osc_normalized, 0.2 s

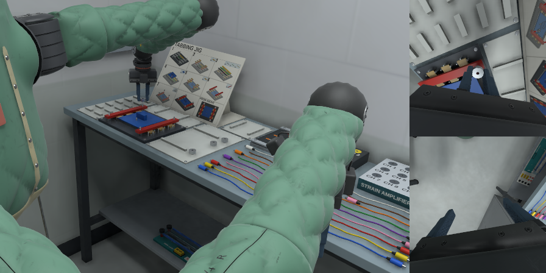R 721 -6 1072, 0 0 -100, 0 100 0, 110. L 74 1053 893, 0 0 -100, 92 39 0, 23. Base. Camera 636 -672 1500, -15 91 -39, 98 19 5

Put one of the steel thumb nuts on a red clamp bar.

[0.000, 0.000, 0.000, 0.000, 0.000, 0.000, -1.00, 0.003, -0.006, -0.036, 0.000, 0.000, 0.000, 0.77, 0.000, 0.000, 0.000]
